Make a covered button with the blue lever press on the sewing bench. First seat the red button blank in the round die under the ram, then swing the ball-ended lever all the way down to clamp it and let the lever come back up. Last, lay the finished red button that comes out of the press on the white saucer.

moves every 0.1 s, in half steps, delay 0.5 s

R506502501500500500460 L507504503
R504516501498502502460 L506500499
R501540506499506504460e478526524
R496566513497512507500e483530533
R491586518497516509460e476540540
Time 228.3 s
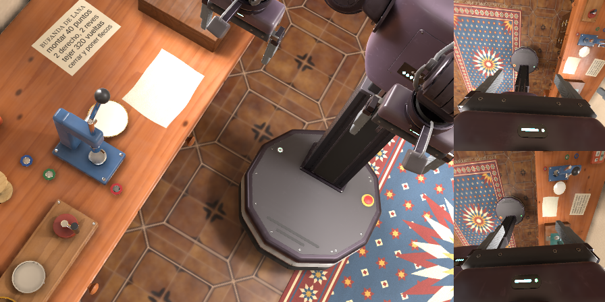C568 R527718387500600501413499549110e560653454 L585703335500600500413500550110e674641352

R491598518496518511462e464550538
R488602514494518513500e461552533
R486602510494520513500
R485602507496520513500
R484600503496522515500
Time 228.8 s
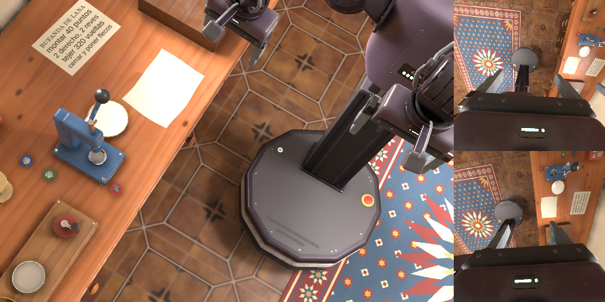C568 R526729390496600500417497555077e558656459 L585703335500600500413500550110e674641352

R480600499496524515500
R477600496494524515500e447546486
R475602494495524517500
R472602490495526517500
R471600484497526517500
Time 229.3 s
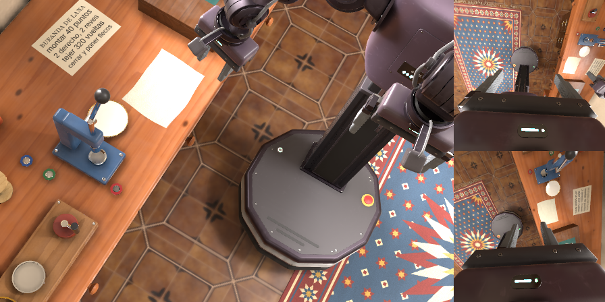C568 R520757394485599497429491570047e547668464 L585703335500600500413500550110e674641352

R468598479497528517500
R468598475495528519500e455630487
R465598473495530519500
R463596474495532519500
R461592474497532521500
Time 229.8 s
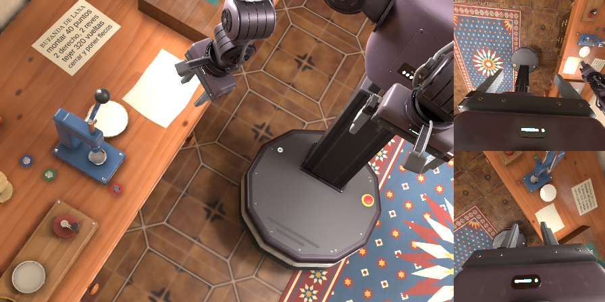C568 R512785393470595497449486585047e530682457 L585703335500600500413500550110e674641352

R461588470497532521500
R460584468497532521500
R458580466497532521500e528576475
R454578465495532521500e533566480
R452578467495532521500e516538473
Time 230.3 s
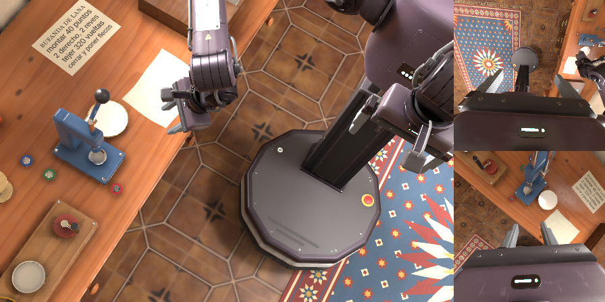C568 R500811387455589502477486596047e520725452 L585703335500600500413500550110e674641352

R452576467495532519500e496516452
R451574463495532519500e489508431
R453570463495530519500
R456562465495526519500
R465548473494518515500
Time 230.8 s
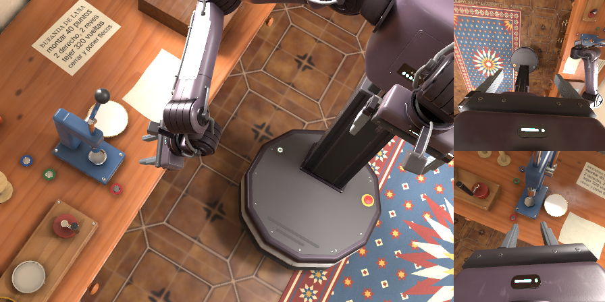C568 R487834376441580514509489599047e529757441 L585703335500600500413500550110e674641352

R477528485496512511500
R487514496
R496506501498502502500
R500504502
hold
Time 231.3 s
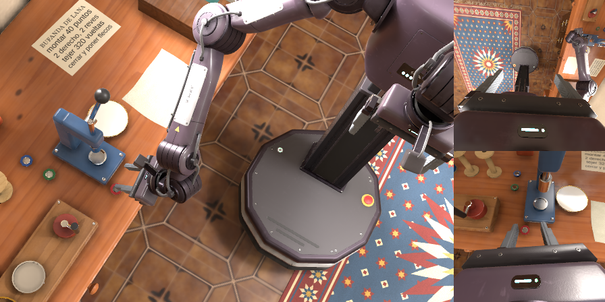C568 R475854365435570529537497593047e531764421 L585703335500600500413500550110e674641352

hold
hold
R502500502
hold
hold
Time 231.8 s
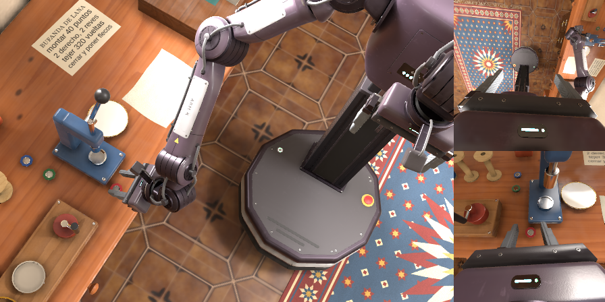C568 R472857364433568530541500591047e532765414 L585703336500600500413500550110e674641352

hold
R506498501
R509498503
hold
hold
hold
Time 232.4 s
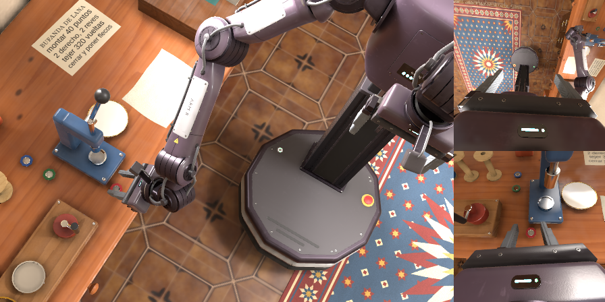C568 R472857364433568530541500591047e532765414 L585703335500600500413500550110e674641352

R501524504
R495546507
R495550507
R497544505
R501536504500500500500
R505522503
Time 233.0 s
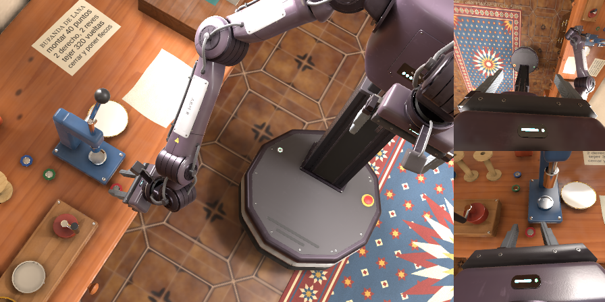C568 R473857364433568530541500591047e532765415 L585703335500600500413500550110e674641352

R507510503
hold
hold
R505496503500500500460
R505496503500500500460
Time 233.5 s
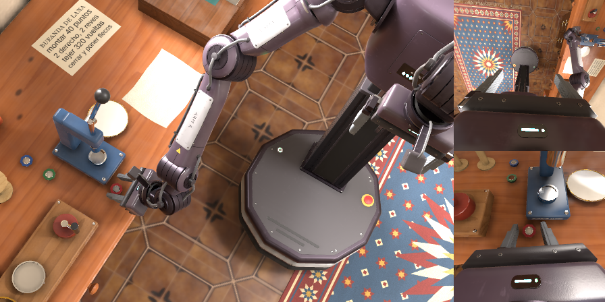C568 R470870365434568531542500591047e537769406 L585703335500600500413500550110e674641352

R507498503500500500460
hold
R505496503500500500460
R504496501500500500470
hold
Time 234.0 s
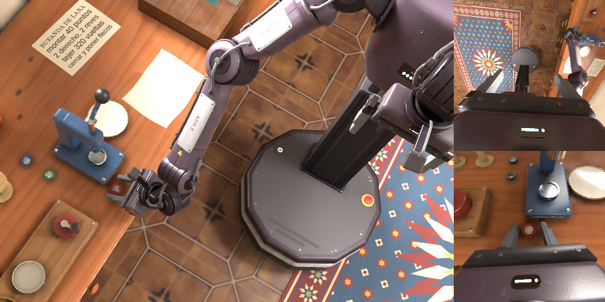C568 R470871365433568531542500591047e538769404 L585703335500600500413500550110e674641352

hold
hold
hold
hold
R505478505
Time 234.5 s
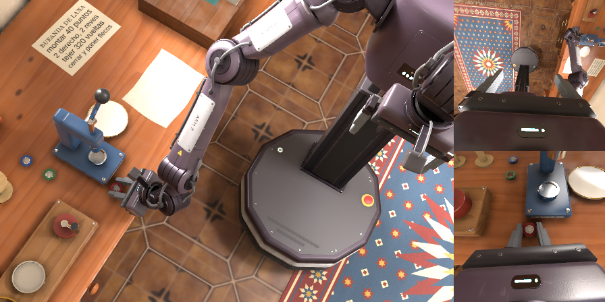C568 R471871365434568531541500591029e538769404 L585703335500600500413500550110e674641352

R504456512
R499438533500498500500e460474565
R495432554e458466580
R480454566500496500500
R470484566500496500500
R473500547
R482504525
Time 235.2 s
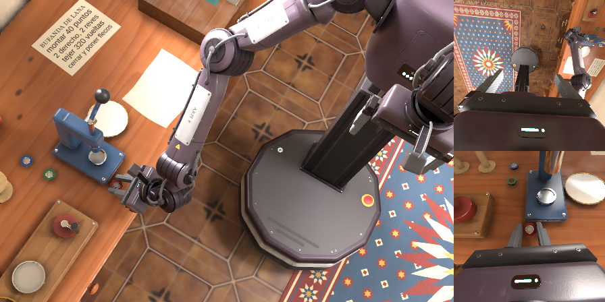C568 R471865366433568530541500591029e535768410 L585703335500600500413500550110e674641352

R492504513
R499500508500498500500
R503500506
R503500504
hold
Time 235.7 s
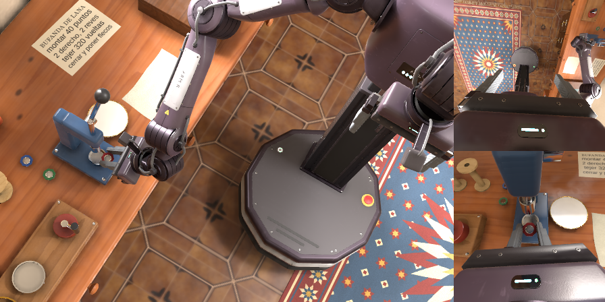C568 R464858381433568528538500592029e528760427 L585703336500600500413500550110e674641352

hold
hold
R504498501
hold
R497502505
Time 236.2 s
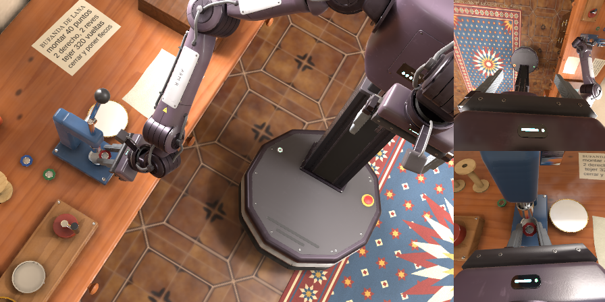C568 R463858382432568527537500593029e527759428 L585703335500600500413500550110e674641352

R485506509
R481510509
R485514507
R490514504
R499512504
R505508503500500500515
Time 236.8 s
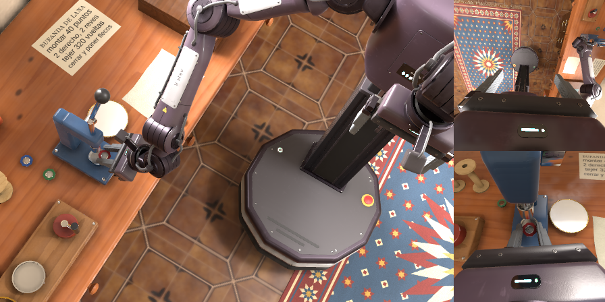C568 R462858383432568527538500593029e527760427 L585703335500600500413500550110e674641352

hold
hold
R504498501
hold
hold
